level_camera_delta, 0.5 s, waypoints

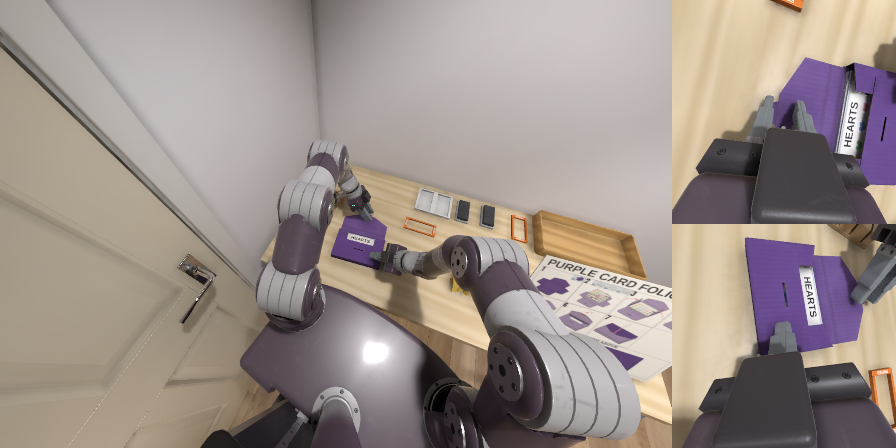R 140 767 351, -53 71 46, 27 -37 89, 0. L 136 782 543, 51 83 -23, -30 -8 -95, 30. Base. Camera 1586, 0 84 54, 100 0 0

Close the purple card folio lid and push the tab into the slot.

R499505499500500499501 L501505501496500501499 B500500500
